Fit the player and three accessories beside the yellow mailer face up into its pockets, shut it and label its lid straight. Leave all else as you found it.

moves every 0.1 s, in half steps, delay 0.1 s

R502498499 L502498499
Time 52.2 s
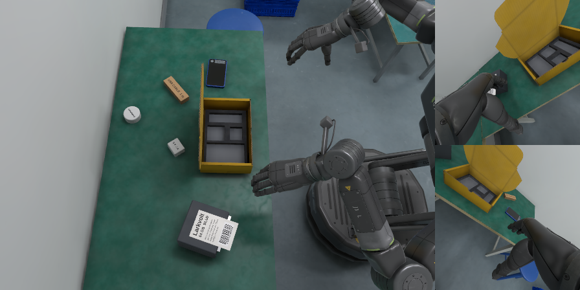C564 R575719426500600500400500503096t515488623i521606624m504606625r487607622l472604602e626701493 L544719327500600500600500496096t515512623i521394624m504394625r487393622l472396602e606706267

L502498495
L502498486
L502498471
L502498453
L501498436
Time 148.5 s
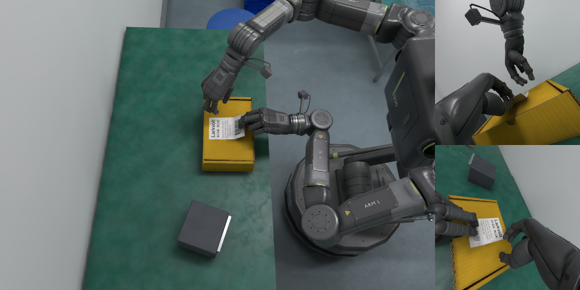C564 R507732388502600503429504429029t515524624i524569625m506569625r490540566l478539560e570698462 L524735379418558500558582505000t515459624i524447625m506446624r490457556l478458551e574729301

R505534454 Lt500503500i500497500m500497500
R504526480 L498496501498500501500t499507500i500494500m500494500r500501501l500501501
R502516495e501504497 L496496500499500498500t499512500i500491501m500491501r500500503
R504516500498500501500 L494498501498500492500t499512500m500493501r500501504l501502505
R504514500495500503500i501503501 L493498499499500485500t500510500l501501504e496488500
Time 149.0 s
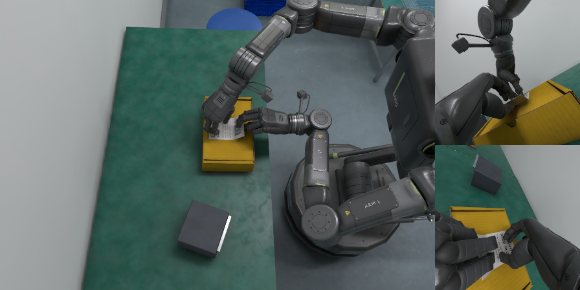C564 R507738379501600502429502430028t515524624i523567624m506568624r490540566l478539560e569700458 L523734379419558500558581504016t515469624i524438625m506437625r490457558l478459552e573728300

R504514500495500504500 L497500499500500480500i500498500r500503504
R503514501497500504500m500502501 L502498499501500478500r500502504l500500502
Ri501504501 L511496499501500478500t500500499r500501505
Rt501501501 L520494500501500478500r500500502l500500502
Ri500502501m500501501 L531492501500502482500t499500500r500500502l500500502
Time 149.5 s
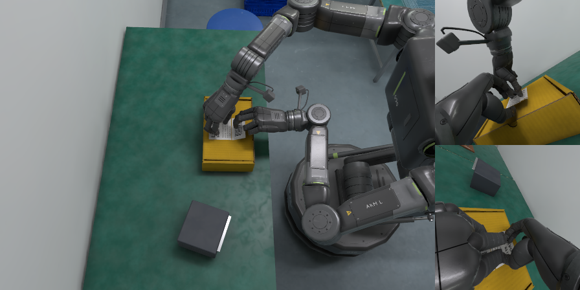C564 R507738379498600499429498430030t515523624i524568625m506568625r490540566l478539560e569701460 L523736378430572499572570504024t516474624i524435626m506435625r490460565l478461557e573726301

Rt500506499i500499500m500499500r500500499l501500499 L540488501500502487500e495496504
R504514503t499510498i499496499m500497499r500500497l501500497 L540488501t500498501l500500502e494496507
Rt499508498i500497499m500498499 L531492501
Rt500504500r500500497l500500497 L520496500t500497500
Rt500500501i500499500r500500497l500501498
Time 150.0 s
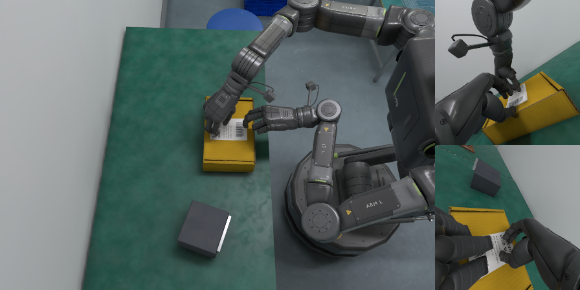C564 R507738378498600499429498430024t516528623i524568625m506566624r490540563l479539557e569701460 L532734378436577500577564504022t515473625i524435626m506435625r490460566l478461560e572726302

Rr500501498
Rm500501500
Rt499498500m500501501r499500501l500500501
Ri500501500m500501501
Rr500500502l500500502
Rt499498501 L501498502
Rm500502501
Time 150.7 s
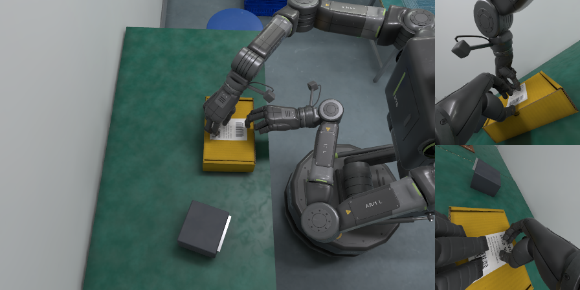C564 R507738379498600499429498430024t516528623i524567625m506567625r490541563l478540557e569701460 L532734378436577499577564504021t515471624i524435626m506435625r490460566l478461560e572726302

Rr500500501 L501498502
hold
Rl500499501
Rt499497500r500500501
R502506504 L504496494t500506500i500494500m500494500
R502492504 L506490484500502500500t500510500i500490500m500489500
R517480503500500500500 L509482463499506498500m500491500
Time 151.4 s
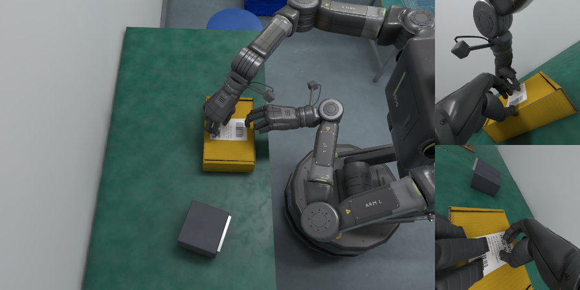C564 R507738379498600499429498430025t515528624i524568625m506567625r490541565l478539558e569701460 L532734378436577500577564504028t515474624i524432626m506432625r490460566l478461560e572726301

R542470500496502502500 L511472439498510496500e515476424
R563476497t500499501i500501501r500500501l501500501 L512462417497512495500e526464397
R568494499500502500500 L505456403497514495500e542454378
R555512499504500498500 L495454396497514495500e558450371
R533524500 L487454393497512495500e574444372
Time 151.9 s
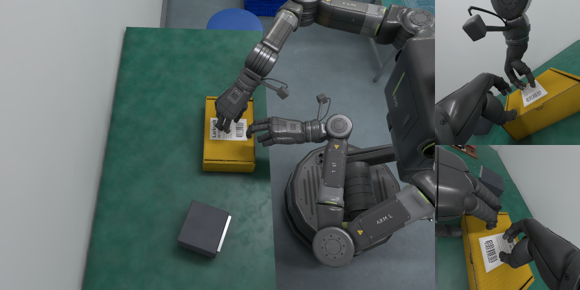C564 R518735379498600498428497431029t515525625i524569626m506569625r490541566l479539559e571701466 L534726360439579504579561495041t515481624i524425626m506425625r490460566l478461560e580717276

R515524499 L484458401500512496500e583442386
R505520502 L483460408500510496500
R503514501496500502500 L489468426498508496500
R503510501494500505500 L492476451499506498500
R504510503494500505500t501500500 L494488474
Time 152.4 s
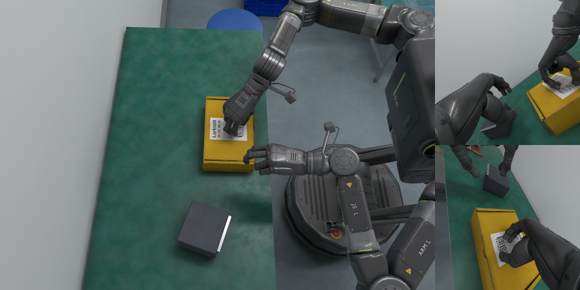C564 R521738378497600498428496430029t514525625i524569626m506569625r490541566l479539559e573703468 L530717338443582508581558487041t515481624i524425626m506425625r490460566l478461560e599706254

L497494488
R501506502
R501492502502500499500t502499500
R498478510502500499500
R495460522502500499500
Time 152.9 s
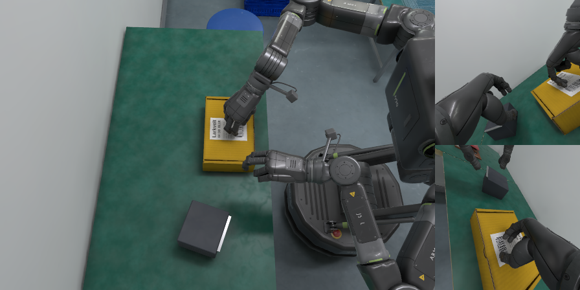C564 R521738378496600497428495430029t515525624i524569626m506569625r490541566l479539559e573702468 L529716335443582509581558487041t515481624i524425626m506425625r490460566l478461560e601705253

R493448550
R489440576502500499500t499500500e521466545
R487440599e531468556
R486442611e537474560
R487448612499500498500e537482555
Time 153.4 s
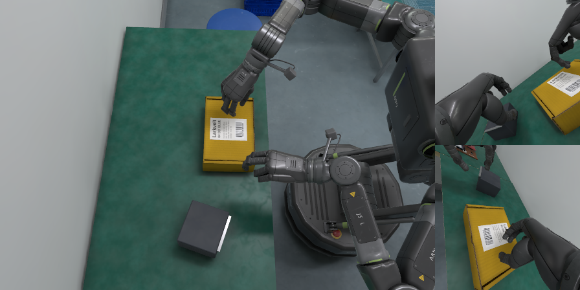C564 R518725395497600498428496430030t515524624i524569626m506569625r490541566l479539559e579695479 L530716335443582509580558487041t515481624i524425626m506425625r490460566l478461560e601705253

R487448612e537482551
R489452603e537484545
R492462581
R496476553
R499488525
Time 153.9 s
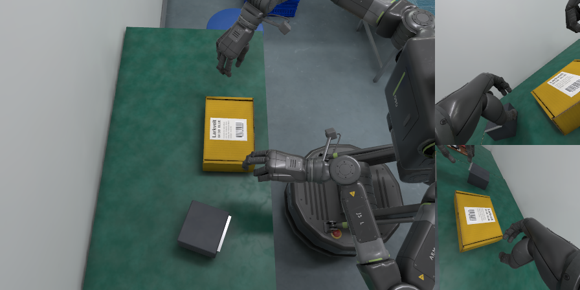C564 R515714419497600498428496430030t515524624i524569626m506569625r490541566l479539559e586692489 L530716335443582509580558487041t515481624i524425626m506425625r490460566l478461560e601705253

hold
hold
hold
hold
hold
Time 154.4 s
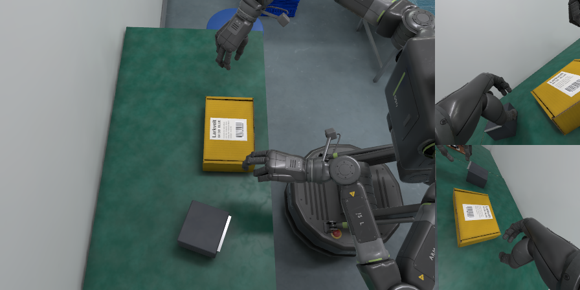C564 R515713421497600498428497430030t515524624i524569626m506569625r490541566l479539559e587692490 L529716335443582509581558487041t515481624i524425626m506425625r490460566l478461560e601705253

L503498501
hold
hold
hold
hold
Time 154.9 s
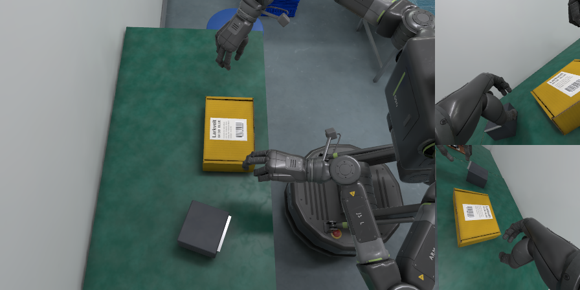C564 R515713421497600498428497430030t515524624i524569626m506569625r490541566l479539559e587692489 L530716336443582509581558487041t515481624i524425626m506425625r490460566l478461560e600705253

hold
hold
hold
hold
hold
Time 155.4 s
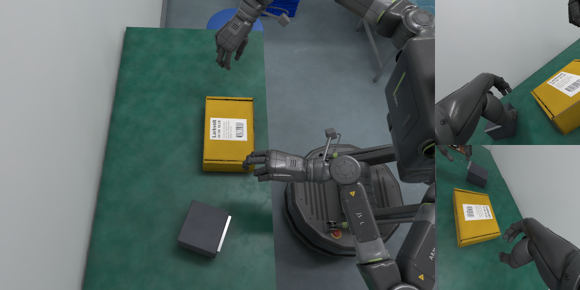C564 R515713421497600498428497430030t515524624i524569626m506569625r490541566l479539559e587692489 L530716336443582509581558487041t515481624i524425626m506425625r490460566l478461560e600705253

done
